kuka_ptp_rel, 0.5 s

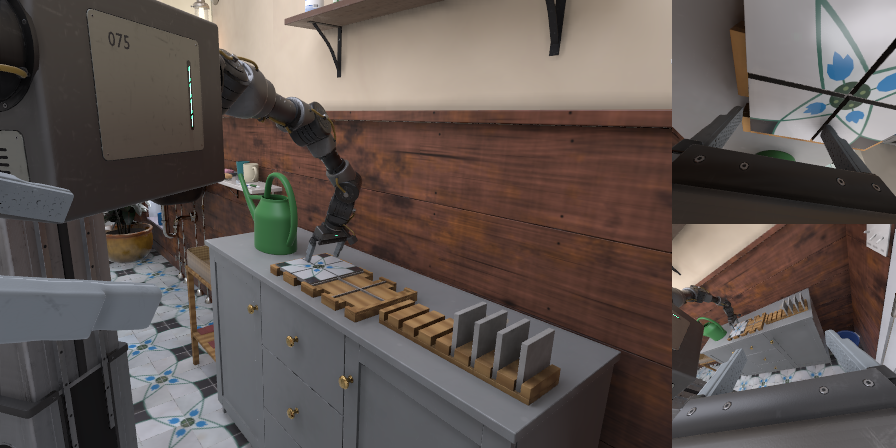R joints -28 62 52 132 -62 38 -97, 345 -347 435, 35 87 -34, 86 -44 -26, 110. L joints 45 78 -111 57 -45 4 -137, 127 811 45, -36 24 -90, -60 -80 3, 109. Torso joints 925. Base. Camera 536 -523 505, -26 94 -24, 96 27 2

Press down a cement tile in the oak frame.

R: PTP_REL {A1 0.29, A2 0.29, A3 -0.59, A4 0.08, A5 0.38, A6 -0.36, A7 0.30}
L: PTP_REL {A1 4.26, A2 5.37, A3 3.00, A4 7.59, A5 -1.73, A6 -0.16, A7 -1.00}
L: GRIP(110.0)
